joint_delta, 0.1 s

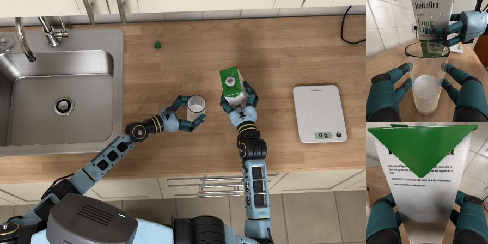R joints -15 34 15 113 -127 23 -126, 557 -384 157, 98 12 -19, 18 -93 33, 53, tips 19 -33 130, 19 35 131, -19 35 131, -19 -34 131. L joints 30 -9 -49 63 -103 23 -152, 520 -249 93, 38 -90 -19, -92 -39 1, 57, tips 19 36 131, 19 -37 131, -19 -37 131, -19 36 131. Torso joints 805. Camera 10 -178 1407, 34 -2 -94, -4 -100 0

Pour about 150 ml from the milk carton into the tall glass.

R531414520486457524568485t500526493i500462487m500462487r500538487 L499500500501501500499485t500495499i500505500m500507499r500494500
